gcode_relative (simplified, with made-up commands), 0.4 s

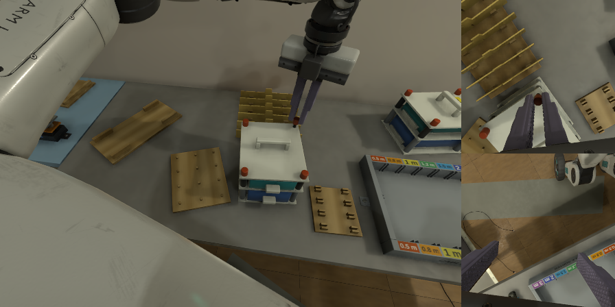R 329 -425 218, 0 0 -100, 30 95 0, 128. L 554 81 149, 0 0 -100, -3 -100 0, 14. Base. Head 29 52. Camera 136 36 495, 54 30 -78, 48 -88 0

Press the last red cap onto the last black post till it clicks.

T2 G91 G1 X0.3 Y0.1 Z-12.7 A0.0 B0.0 C0.0 S0.0
